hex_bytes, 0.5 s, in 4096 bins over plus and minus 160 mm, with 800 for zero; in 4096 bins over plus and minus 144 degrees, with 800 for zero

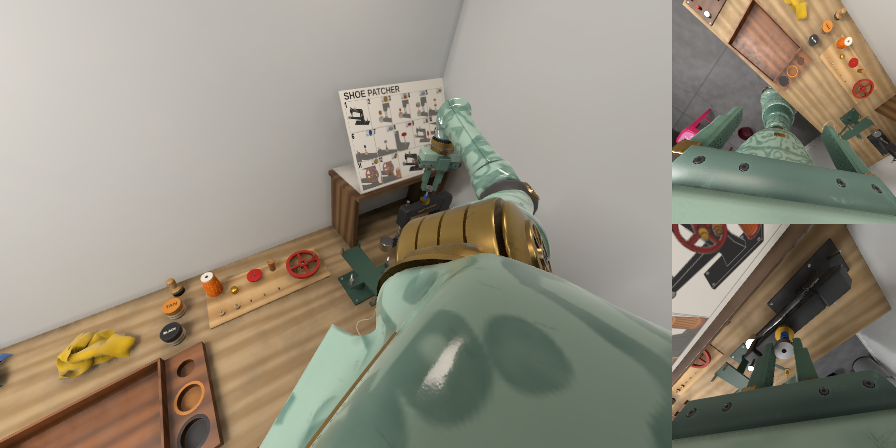R 300 393 618, -2 100 -2, 100 2 -2, 25. L -336 83 66, 0 100 0, 50 0 87, 110. Base. Head -60 42. Camera 1450, 0 67 74, 100 0 0

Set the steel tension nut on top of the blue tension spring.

801805872800800800D36800800800800800800000800800800800800
